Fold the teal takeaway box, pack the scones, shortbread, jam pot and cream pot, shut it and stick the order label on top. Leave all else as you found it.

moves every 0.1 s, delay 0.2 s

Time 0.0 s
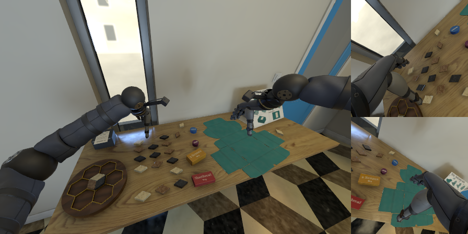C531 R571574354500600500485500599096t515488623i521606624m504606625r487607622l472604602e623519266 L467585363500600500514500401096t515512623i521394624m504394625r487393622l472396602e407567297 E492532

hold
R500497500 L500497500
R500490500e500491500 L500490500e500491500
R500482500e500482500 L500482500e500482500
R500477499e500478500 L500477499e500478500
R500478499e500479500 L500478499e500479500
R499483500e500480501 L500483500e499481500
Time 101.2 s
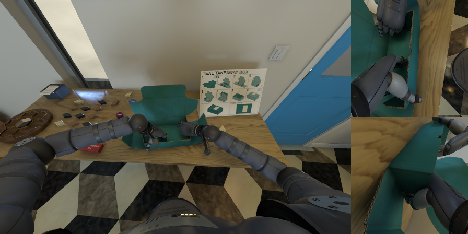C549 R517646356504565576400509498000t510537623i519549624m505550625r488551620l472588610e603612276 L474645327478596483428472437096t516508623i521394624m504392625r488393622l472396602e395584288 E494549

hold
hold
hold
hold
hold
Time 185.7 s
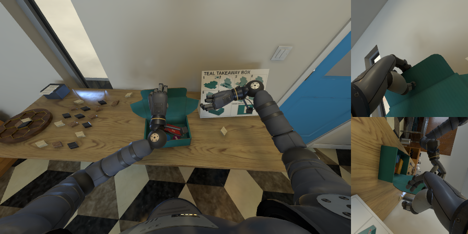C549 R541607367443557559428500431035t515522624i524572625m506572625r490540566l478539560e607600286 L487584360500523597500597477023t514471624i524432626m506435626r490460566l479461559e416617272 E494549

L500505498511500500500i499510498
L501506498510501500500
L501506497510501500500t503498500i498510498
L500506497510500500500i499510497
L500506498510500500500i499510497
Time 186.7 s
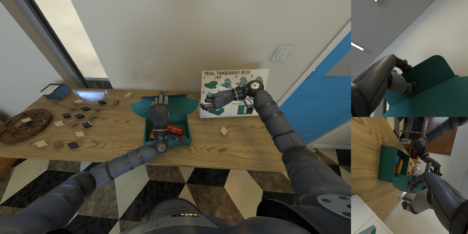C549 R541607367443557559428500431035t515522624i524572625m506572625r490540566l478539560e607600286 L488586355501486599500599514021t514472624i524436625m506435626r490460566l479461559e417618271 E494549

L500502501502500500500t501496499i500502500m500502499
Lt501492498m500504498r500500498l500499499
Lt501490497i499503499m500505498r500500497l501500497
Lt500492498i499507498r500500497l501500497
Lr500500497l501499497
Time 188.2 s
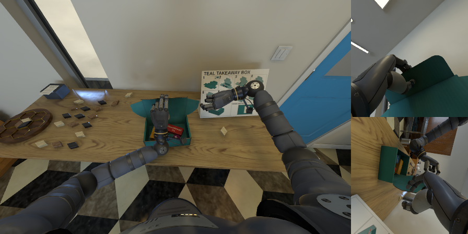C549 R541607367443557559428500431035t515522624i524572625m506572625r490540566l478539560e606600286 L488588353501479598500598521010t515464623i523437625m506442624r490459557l479459552e418618271 E494549

L500511497498500500500
L500512497498499501500t500496500i499509498m500506498r500499499
L500512498497499501500t500497500m500507498
L499513499496500500500m500507497
L499514500495500500500t499497499i500507498m499509496
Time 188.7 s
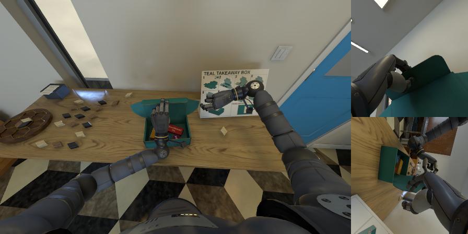C549 R541607367443557559428500431035t515522624i524572625m506572625r490540566l478539560e606600286 L489592350500481598500598519002t515458621i523441624m506442624r490457556l478458551e418619269 E494549

L499515500494500500500
L499514501493500500500t499496499
L499514502493500500500i499504499m500507497e498500497
L499514503493500500500t500494498
L499514504493500500500t500493498i499504499m500507497
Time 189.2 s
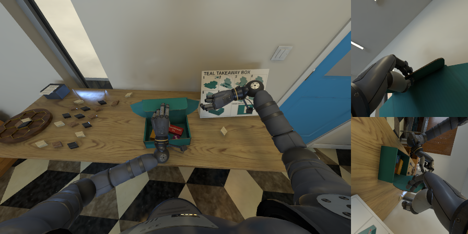C549 R541608367443557559428500431035t515522624i524572625m506572625r490540566l478539560e606600286 L489598350501491600500600509000t515459622i523445623m505445623r490457556l478458551e417621266 E494549

L499515505494500500500m500508497
L499514506494500500500m500508497
L499514507494500500500t502488496i499504499m500508498
Lt502488495
Lm499512496
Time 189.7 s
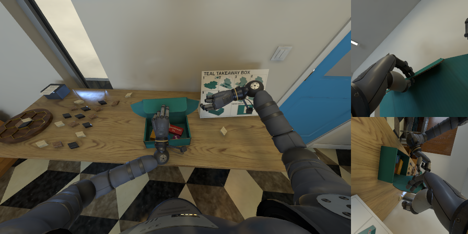C549 R541608367443557559428500431035t515522624i524572625m506572625r490540566l478539560e606600287 L488603352500500600500600500005t514461623i523442624m507439625r490457556l478458551e417621266 E494549

Lt502490496i499509497m499513495
hold
L500506501t501493497i499507497m499510496
L501499494t500498499i499502499m500504499
L502491486t500501500i500499500m500499500
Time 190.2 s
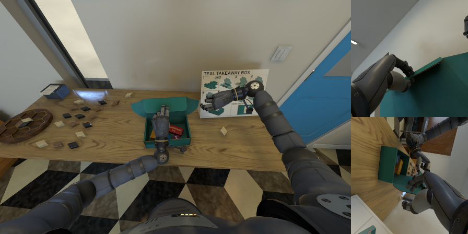C549 R541608367443557559428500431035t515522624i524572625m506572625r490540566l478539560e607600287 L488604352500500600500600500006t515459623i524440625m507437627r490457556l478458551e418621265 E494549

L502482478494502500500t500503500i500498500m500497500
L503475474488503501500t500505500i500497500m500495500
L504468483480502503500t500505500i499496500m500495500e494501494
L506463496475501506500t500513502i500489500m500491500r500500503l500502504
L509461505473501508500t500513502i500491500m500494499r500501504l500501503
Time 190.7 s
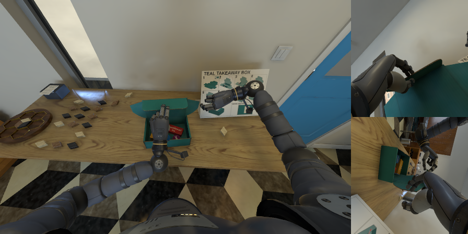C549 R541608367443557559428500431035t515522624i524572625m506572625r490540566l478539560e607600286 L490596342502515599499599485013t515463622i524436625m507434626r490457556l478458551e414622260 E494549

L510462510472501508500t500511501i500495500m500497499r500502507l501502506
L508463512471502510500r500501504l500501503
L505465512471504512500t500503500i500501500r500499503l500500503
L491474509475511513500m500501500r500500502l500500502
L473485506480519514500r500500502
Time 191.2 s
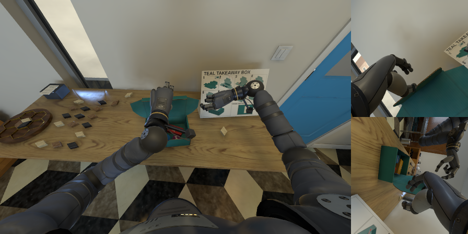C549 R541608367443557559428500431035t515522624i524572625m506572625r490540566l478539560e606599286 L493576345498562578484577438035t515477624i523428626m507427625r490459563l478461557e426618275 E494549

L457496503485525513500l501500501
L449503501488528511500r500501501l501500501
L448506501490529511500r500501501
L450506501491529511500r500501501
L451507502491529510500
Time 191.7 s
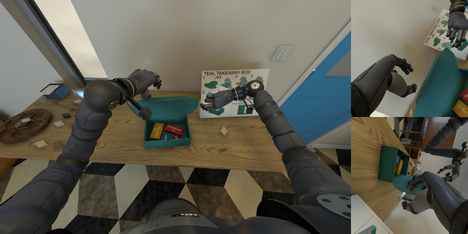C549 R541607367443557559428500431035t515522624i524572625m506572625r490540566l478539560e607600286 L475572347506584554441547434035t515478624i523428625m507428625r490459565l479461559e412603285 E494549

L452509502492529510500
L456514502498529510500e480489487
L461521503505529510500
L470529504512527508500
L478533505518525506500
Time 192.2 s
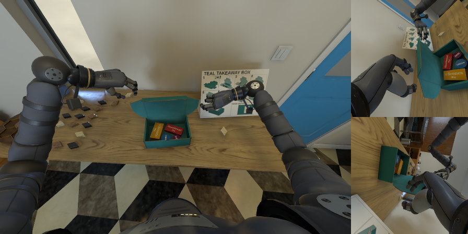C549 R541608367443557559428500431035t515522624i524572625m506572625r490540566l478539560e607600286 L449578348513590541407526473035t515478624i523428625m507428625r490460566l479461559e389592275 E494549

L483536505521524505500
L484537505522523505500
L484536506522523504500
L484536506522523504500
L486532505519520504500
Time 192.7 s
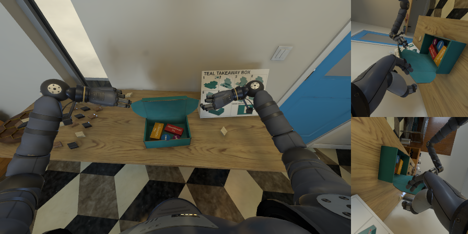C549 R541608367443557559428500431035t515522624i524572625m506572625r490540566l478539560e607600286 L438596351528574561405515525035t515478624i523428625m507428625r490460566l479461559e387599265 E494549

L489525505515516503500
L493514503509509502500
L498504501504503501500
hold
hold
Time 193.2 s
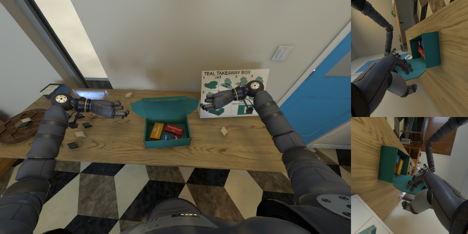C549 R541608367443557559428500431035t515522624i524572625m506572625r490540566l478539560e607600286 L433608354544557569415500553035t515478624i523428625m507428625r490460566l479461559e390604263 E494549

L500500500
hold
hold
L500499499
hold
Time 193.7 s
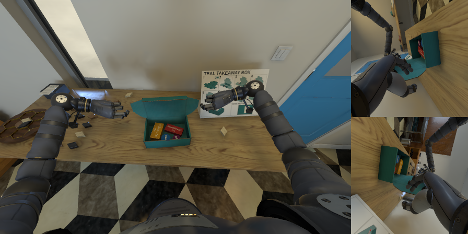C549 R541608367443557559428500431035t515522624i524572625m506572625r490540566l478539560e607600286 L433608354544557569416500554035t515478624i523428625m507428625r490460566l479461559e390604263 E494549

hold
hold
R489500501 L509500508
R478500503500501500500 L518500515500501500500
R474500503 L524499515
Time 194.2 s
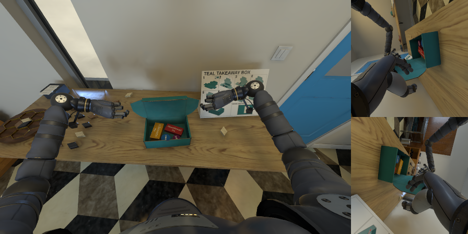C549 R541608367443557559428500431035t515522624i524572625m506572625r490540566l478539560e607600286 L433608354544557569415500553035t515478624i523428625m507428625r490460566l479461559e390604263 E494549

R475500501 L526500510
R477500498 L525500505
R480500497 L521499502500500500500
R488500498 L512499501
hold
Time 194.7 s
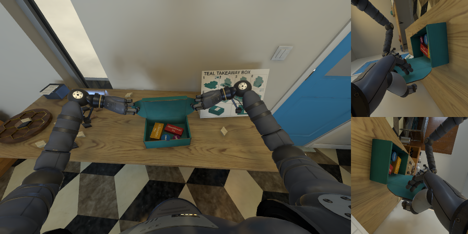C549 R527608367444557560427500432035t515522624i524572625m506572625r490540566l478539560e601602289 L446608360544557569416500554035t515478624i523428625m507428625r490460566l479461559e396605270 E494549

hold
R500499500
hold
hold
hold
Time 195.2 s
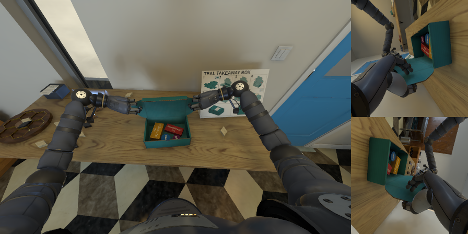C549 R525608367444557560427500432035t515522624i524572625m506572625r490540566l478539560e600602290 L448608360544557569416500554035t515478624i523428625m507428625r490460566l479461559e397605271 E494549

L500499499
hold
hold
hold
R500500498500505500500t500505500i500496500m500496500 L501500499501495499500t500496500i500505500m500505500
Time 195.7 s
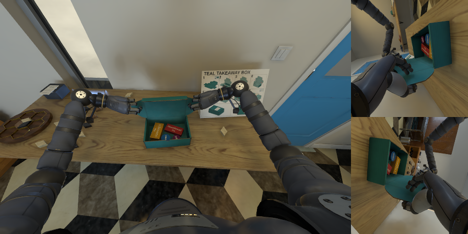C549 R525608367444557560427500432035t515522624i524572625m506572625r490540566l478539560e600602290 L448608360544557569416500554035t515478624i523428625m507428625r490460566l479461559e397605271 E494549

R500501496501510501500 L502501497501490499500
R500501493502512501500t500505500i500495500m500496500 L502501493502488499500t500496500i500505500m500505500
R501501491502513501500t500499500i500495500m500501500 L502500491502487499500t501502500i500505500m499500500
R500501489502513501500i500495500 L502500489502487499500i500505500
R499501486502512502500i500495500 L503501488503489499500i500506500
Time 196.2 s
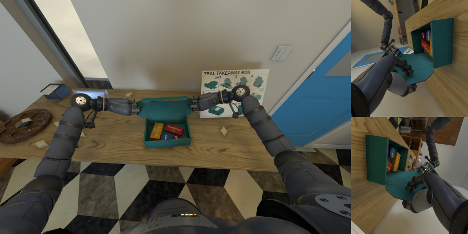C549 R526608366453555568418500443028t514525625i524567625m506569626r490540566l478539560e602604286 L448608359535555576409500542028t514476624i523434626m507433626r490460566l479461559e396608265 E494549

R497501483503510502500t501500500i500495500 L506501485504491499500i500506500
R494501481504507502500i500495500 L508501483504492499500i500506500
R491500482504505502500i500495500 L511501483503495499500i500506500m500501500
R488501483i500495500 L514501485503497499500t500497500i500506500
R487502486502501501500t500504499i500495500 L516501489i500504500
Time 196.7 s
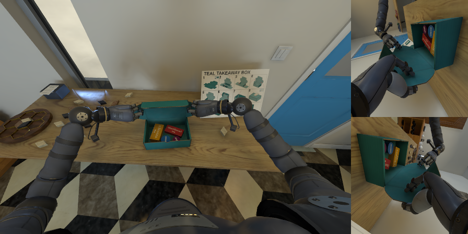C549 R525608358465550579409500459031t515519625i524559625m506571625r490540566l478539560e607608274 L450608351521550584403500524030t515482624i523443626m506432626r490460566l479461559e395614253 E494549

R486502489502500501500t500504499i500495500 L516502492502500499500t500488499i499503498m500503499r500500499
R485502493502501501500t501506499i500499499m500499499 L516502495502500499500t501482497i499504497m500506498r500500497l500500497
R485503495502501501500t501512498i499497498m500496498r500501498l501500498 L516503497502499500500t502479496i499505497m500508497
R485503496t501518497i498495497m500493498r500500497l501500497 L515502498502499500500m500505498r500500497
R487501496502500500500t501518497i499495498m500493499r500500497 L514501498502500499500t501488497i499505499m500505499r500500497l501499498
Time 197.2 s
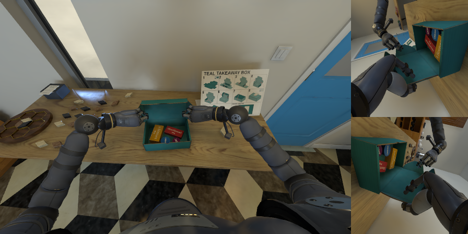C549 R518609352466546582407500462027t515519624i524552625m506570625r490540566l478539560e607611269 L458609347519546587402500521016t515474624i522451623m506437624r490460564l479460557e397617247 E494549

R492500497t501515497i499495499m500495499r500500497l501500497 L509501499t501491498m500504500l501499498
Rt501512497i499496499m500496499r500500497 Lt500491498i499506499m500504500r500500497l500499498
Ri499495499m500496499r500500497l501500498 Lt500489497i499508498m500504499l500500498
Rt500511497i499494499m500496500r500500497l500500498 L501501500t500488497i498509497m500504499r500499497l500500498
Rt500511497i499493498m500497500l500500498 Li497509496l500499498
